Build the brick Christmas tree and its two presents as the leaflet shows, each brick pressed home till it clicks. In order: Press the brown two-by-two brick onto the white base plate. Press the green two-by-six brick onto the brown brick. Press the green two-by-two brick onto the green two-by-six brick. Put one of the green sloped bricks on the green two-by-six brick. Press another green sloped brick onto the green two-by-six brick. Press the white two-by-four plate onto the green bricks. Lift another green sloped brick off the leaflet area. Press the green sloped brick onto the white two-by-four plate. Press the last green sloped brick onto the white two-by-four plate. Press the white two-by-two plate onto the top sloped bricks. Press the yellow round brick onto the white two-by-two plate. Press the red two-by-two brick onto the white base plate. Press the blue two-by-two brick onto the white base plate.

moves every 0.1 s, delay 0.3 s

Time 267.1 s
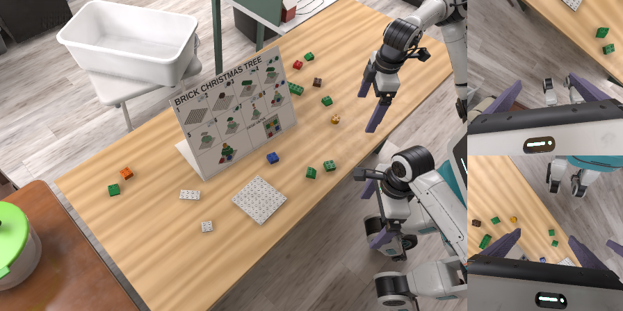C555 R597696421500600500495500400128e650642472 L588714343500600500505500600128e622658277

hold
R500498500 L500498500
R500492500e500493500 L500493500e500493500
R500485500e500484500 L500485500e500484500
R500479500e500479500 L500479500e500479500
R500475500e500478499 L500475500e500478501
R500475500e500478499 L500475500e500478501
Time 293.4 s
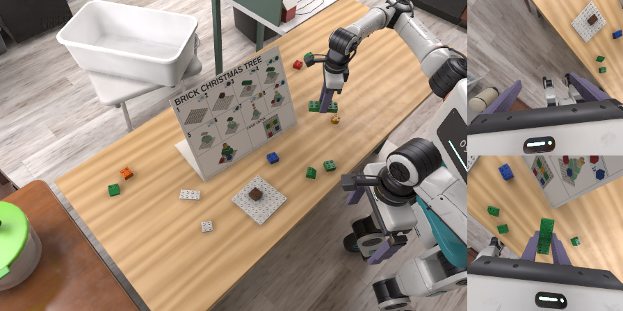C555 R575723449500600501505499600030e629665503 L570683323500600500487500599128e615628264

R480509448499483500500e453487468
R475509451498484500500
R470509453499484501500
R466510456499485501500
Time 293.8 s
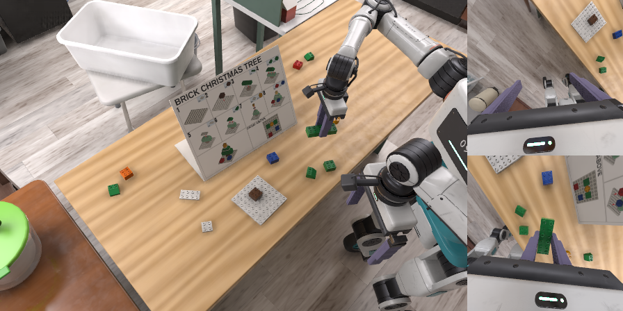C555 R569726423501600501477499597030e603657489 L570683323500600500487500599128e615628264

R462511459499485501500
R459511462499486501500
R457511465499486501500
R455511468499487501500
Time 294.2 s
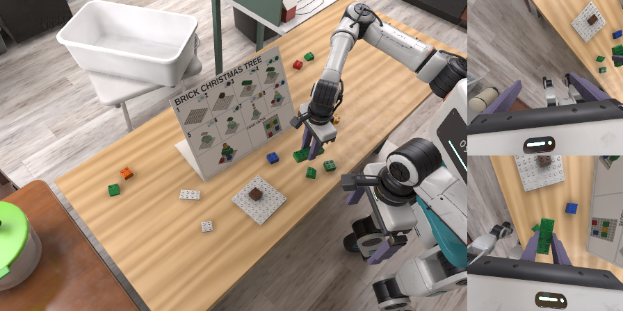C555 R557730406501600501458500591030e590655476 L570683323500600500487500599128e615628264

R452511471499487501500
R451512474500488501500e485508454
R452512478500489502500
R458512483500491502500
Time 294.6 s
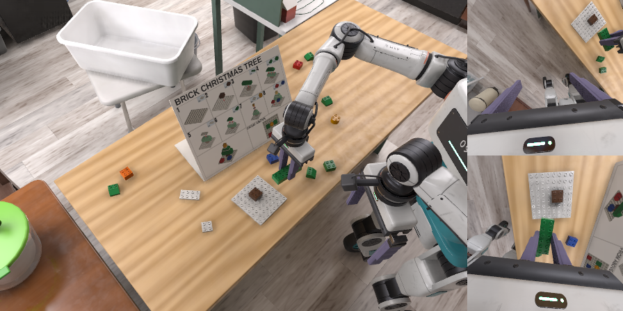C555 R538734391502600500441501581030e578659457 L570683323500600500487500599128e615628264

R469511489500494502500
R481510495
R492508499500499501500
R497505500
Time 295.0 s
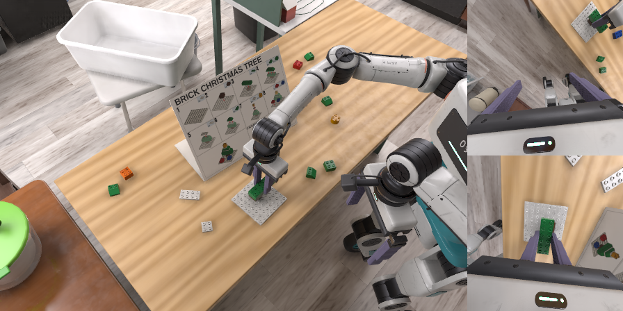C555 R520739382502600500429501571030e573663437 L570683323500600500487500599128e615628264

R499504501
hold
hold
R500500500
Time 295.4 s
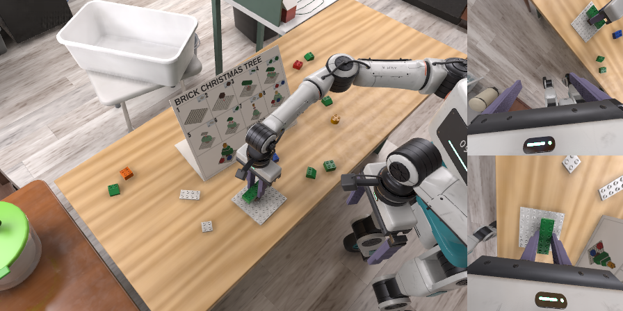C555 R517742382500600500428500570030e572666431 L570683323500600500487500599128e615628264

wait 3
R500501500
R500502500
R500503500
R500504500
R500505500
